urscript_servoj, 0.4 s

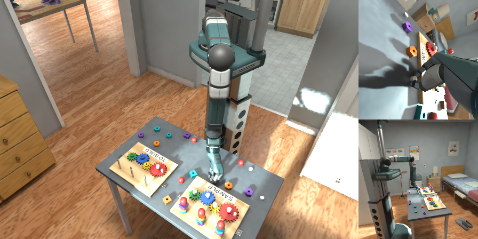R joints -53 81 103 -45 -26, 346 376 16, 28 -8 -96, 28 96 0, 4, tips 15 33 125, 16 60 126, 6 44 72. Torso joints 858. Base. Camera 852 863 1020, -42 -61 -67, -82 57 -2
servoj([-0.9239, 1.4200, 1.8014, -0.7798, -0.4620])
rq_move(243)
set_thumb([0.015, 0.033, 0.125])
set_index([0.016, 0.060, 0.126])
set_middle([0.006, 0.044, 0.072])
set_torso([0.858])
set_base([0.000, 0.000, 0.0000])

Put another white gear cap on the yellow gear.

servoj([-0.8837, 1.3281, 1.8966, -0.7826, -0.4663])
rq_move(255)
set_thumb([0.016, 0.039, 0.123])
set_index([0.016, 0.054, 0.125])
set_middle([0.006, 0.044, 0.067])
set_base([0.000, 0.000, 0.0003])
